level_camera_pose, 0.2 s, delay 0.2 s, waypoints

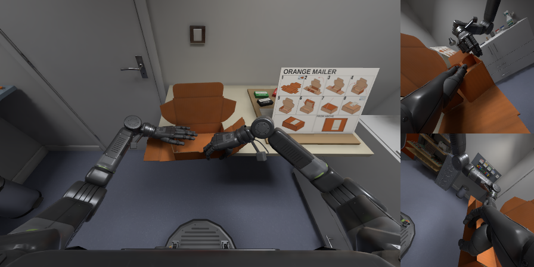R 62 511 301, -21 98 0, -98 -21 1, 36, tips 15 21 124, 24 73 125, 6 72 126, -10 40 67, -21 39 59. L -104 565 390, 47 88 -8, -88 47 -6, 30, tips 55 -104 74, 27 -144 97, 4 -154 102, -17 -142 101, -40 -124 84. Base. Camera 1445, 0 77 64, 100 0 0
R515628325479598500402479501036t500500500i500500500m500500500r500500500l500500500 L474641347547588492412547494030t500500500i500500500m500500500r500500500l500500500 B500500500

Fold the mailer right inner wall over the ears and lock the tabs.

R516627327479598500402479501036t501500500r501501500 L474643346547588492412547493031t502500500m500501501r500501500l500501501
